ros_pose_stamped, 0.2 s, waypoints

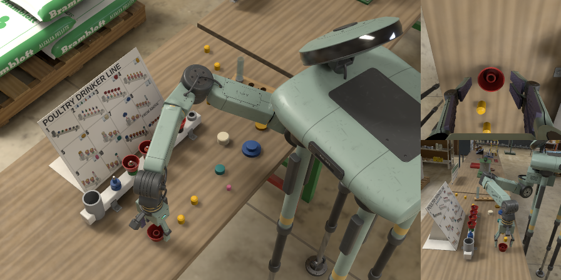R 272 527 46, 0 0 -100, 97 26 0, 76. Base. Camera -473 857 1528, 50 -35 -79, -58 -81 0
pose: {position: {x: 0.2722, y: 0.5274, z: 0.0457}, orientation: {x: -0.608, y: -0.794, z: -0.001, w: 0.000}}
gripper: {position: 0.0762}
base: {forward: 0.0000, left: 0.0000, turn_left: 0.000}

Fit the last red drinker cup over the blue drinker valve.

pose: {position: {x: 0.2723, y: 0.5274, z: 0.0297}, orientation: {x: -0.608, y: -0.794, z: -0.001, w: 0.000}}
